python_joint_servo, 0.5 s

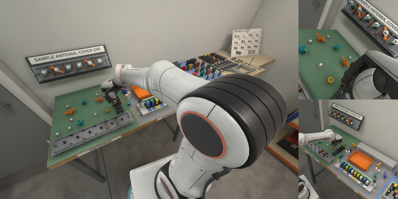R joints -14 -4 120 18 32 -44, 564 198 98, 5 4 -100, 85 52 7, 7, tips 21 53 177, 34 81 178, 9 81 178, -14 57 94, -30 55 85. Torso joints 394. Base. Camera 18 131 611, 67 -23 -71, -32 -95 0
arm.servo_j([-0.248, -0.077, 2.086, 0.308, 0.561, -0.774])
arm.gripper.move(0.007)
arm.move_thumb(0.021, 0.053, 0.177)
arm.move_index(0.034, 0.081, 0.178)
arm.move_middle(0.009, 0.081, 0.178)
arm.move_ring(-0.014, 0.057, 0.094)
arm.move_little(-0.030, 0.055, 0.085)
torso.move(0.394)
base.move(0.000, 0.000, 0.000)

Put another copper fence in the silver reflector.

arm.servo_j([-0.319, -0.017, 2.073, -0.338, 0.420, 0.196])
arm.move_little(-0.030, 0.055, 0.084)
